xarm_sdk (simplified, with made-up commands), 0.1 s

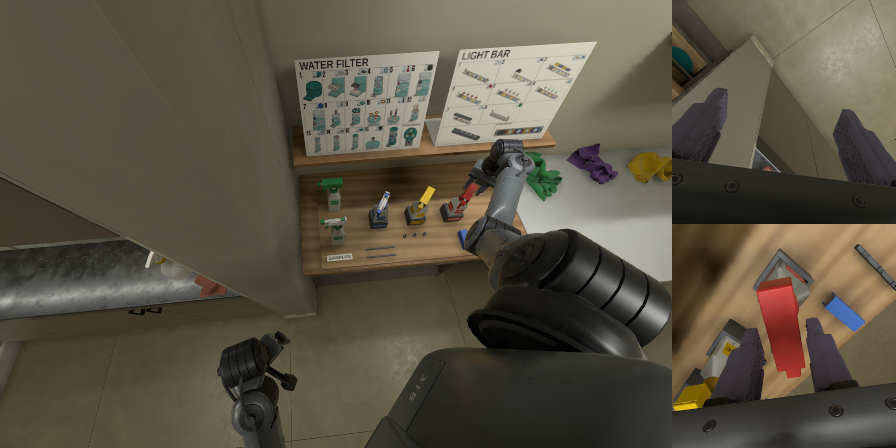R 138 -790 1089, 0 0 -100, -100 -8 0, 39. L 310 91 1148, 0 0 -100, 0 100 0, 94. Base. Head -50 65. Camera 199 -47 1886, 28 -33 -90, -77 -64 0
right.set_servo_cartesian([137.5, -790.1, 1088.9, 179.8, -0.1, -85.3])
right.set_gripper_position(353)
left.set_servo_cartesian([309.7, 90.7, 1147.7, 180.0, 0.0, -180.0])
left.set_gripper_position(850)
base.move(0.0, 0.0, 0.0)
head.move(-50.0, 64.5)

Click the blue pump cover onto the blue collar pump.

right.set_servo_cartesian([138.4, -789.7, 1101.3, 179.8, 0.0, -85.3])
left.set_servo_cartesian([309.7, 90.8, 1147.6, 180.0, 0.0, -180.0])
